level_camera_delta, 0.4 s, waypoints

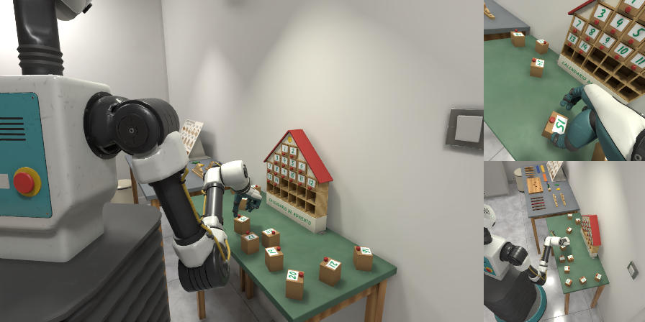R -4 423 921, -20 96 19, 68 0 73, 53, tips 15 13 124, 23 81 125, 6 81 125, -10 40 66, -21 39 60. Base. Camera 506, 0 24 97, 100 2 0

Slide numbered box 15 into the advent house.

R497529499500500500501t500500500m500500500r500500500l500500500 B500500500
